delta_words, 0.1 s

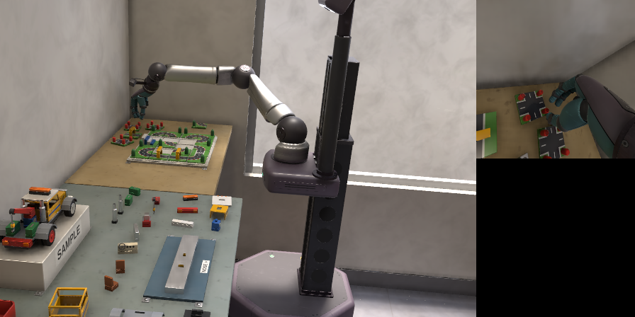R -391 568 2033, 0 100 0, -70 0 71, 19, tips 15 30 125, 23 63 126, 6 64 125, -10 40 66, -21 39 59. Base. Camera 623, 2 34 94, 100 -6 0

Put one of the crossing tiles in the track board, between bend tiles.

R down 11 tipaway 0 open 1t500500500i500500500m500501500r500500500l500500499 B500500500
